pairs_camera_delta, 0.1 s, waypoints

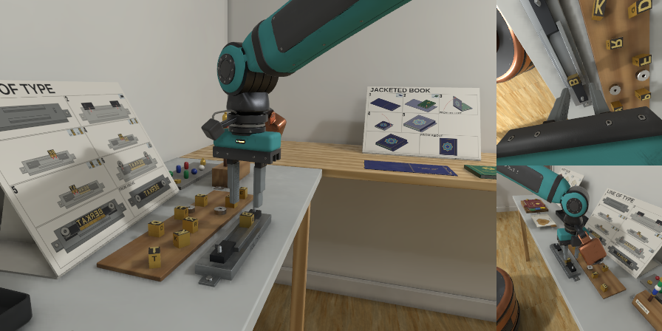R -4 59 641, -1 97 23, -90 -11 43, 36. Camera 262, 1 -98 -22

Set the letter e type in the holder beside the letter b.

position x=-8 y=-40 z=+103 rotation rx=-1.2 ry=+46.7 rz=+10.5
